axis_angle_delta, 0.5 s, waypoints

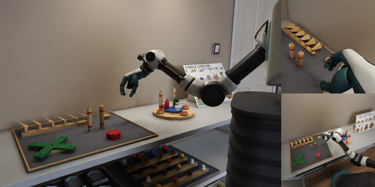R 643 -190 984, 13 31 -94, 98 -19 7, 32, tips 15 23 124, 24 70 125, 6 70 125, -10 41 66, -21 39 60. Base. Camera 128 765 1205, 41 -89 -20, -91 -42 0

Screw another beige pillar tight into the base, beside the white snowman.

position: 8.2 10.5 -1.3; rotation: -0.69 0.16 0.71 27.7; gripper: 3.1; thumb: 0.0 0.0 0.0; index: 0.0 0.1 0.0; middle: 0.0 -0.1 0.0; ring: 0.0 0.0 0.0; little: 0.0 0.0 0.0
base: 0.0 0.0 0.0
